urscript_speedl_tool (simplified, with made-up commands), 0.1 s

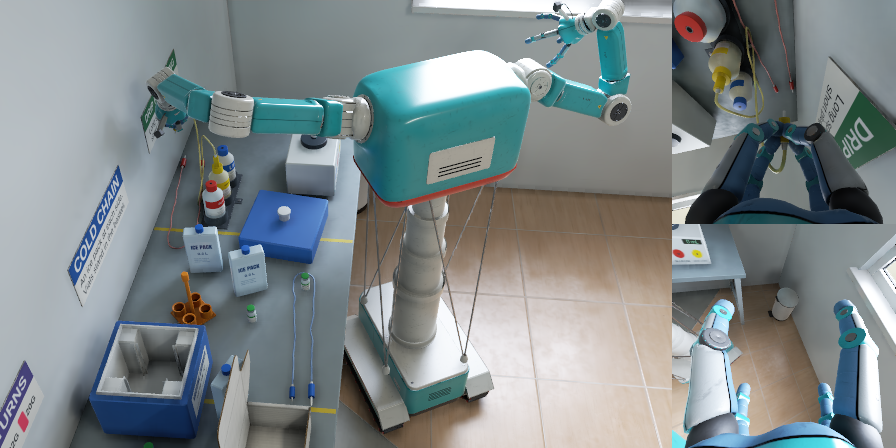R 621 1074 1858, -56 67 49, 80 29 52, 126, tips 0 -73 123, 72 0 123, 0 72 123, -72 0 123. L -447 1192 1602, -8 90 43, -86 16 -48, 4, tips 0 4 122, 6 0 122, 0 -13 121, -15 0 122. Base. Camera 1485, 0 70 71, 100 0 0

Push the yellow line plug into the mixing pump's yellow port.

right: speedl(in_tool([0.000, 0.000, 0.000, 0.00, 0.00, 0.00]), a=5)
right: rq_move(0)
right: set_thumb([0.000, 0.000, 0.000])
right: set_index([0.000, 0.000, 0.000])
right: set_middle([0.000, 0.000, 0.000])
right: set_ring([0.000, 0.000, 0.000])
left: speedl(in_tool([-0.168, -0.122, 0.082, 0.31, -0.65, 0.05]), a=5)
left: rq_move(255)
left: set_thumb([0.000, 0.000, 0.000])
left: set_index([0.000, 0.000, 0.000])
left: set_middle([0.000, 0.000, 0.000])
left: set_ring([0.000, 0.000, 0.000])
set_base([0.000, 0.000, 0.00])
